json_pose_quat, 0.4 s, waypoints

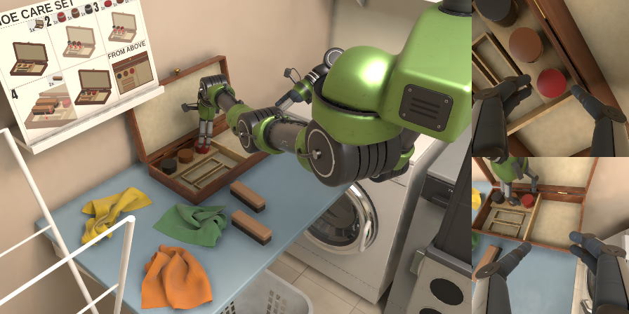R 572 -256 1066, 63 24 -74, 28 -96 -6, 59, tips 0 -39 146, 12 37 147, -12 38 146. L 766 -96 954, 9 16 -98, 77 -64 -3, 62, tips 0 42 146, 12 -38 146, -12 -37 146. Base. Camera -179 808 1815, 53 -61 -59, -75 -66 -1
{"right": {"position": [0.572, -0.256, 1.066], "rotation": [0.081, -0.925, -0.123, -0.349], "gripper": 0.059, "thumb": [0.000, -0.039, 0.146], "index": [0.012, 0.037, 0.147], "middle": [-0.012, 0.038, 0.146]}, "left": {"position": [0.766, -0.096, 0.954], "rotation": [0.054, -0.903, -0.420, -0.077], "gripper": 0.062, "thumb": [0.000, 0.042, 0.146], "index": [0.012, -0.038, 0.146], "middle": [-0.012, -0.037, 0.146]}, "base": [0.000, 0.000, 0.000]}

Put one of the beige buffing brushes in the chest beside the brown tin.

{"right": {"position": [0.572, -0.256, 1.101], "middle": [-0.012, 0.037, 0.146]}, "left": {"position": [0.765, -0.096, 0.989], "gripper": 0.059, "thumb": [0.000, 0.039, 0.146]}}
